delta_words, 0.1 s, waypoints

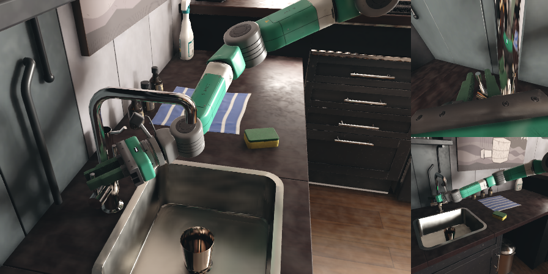R -235 477 574, -88 21 -42, -43 0 90, 23. Base. Camera 1470, 0 54 84, 100 0 0

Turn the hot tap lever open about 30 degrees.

R right 1 up 1 tipaway 0 close 23 B500500501
